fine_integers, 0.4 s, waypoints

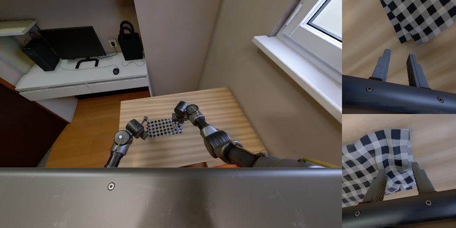R 536 -61 45, 4 2 -100, 8 -100 -2, 46. L 427 198 79, 22 2 -97, -61 -77 -16, 30. Base. Head 0 58. Camera 118 1 845, 53 0 -85, 0 -100 0
53604,-6134,4485,-31200,-1276,-666,4553,42738,19826,7909,-28565,10159,-3155,3013,0,0,0,1,10136

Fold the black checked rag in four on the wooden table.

53615,-6223,4469,-31195,-1277,-659,4553,42717,16722,5602,-29616,8774,-1703,2034,-3,0,-2,-4,10135
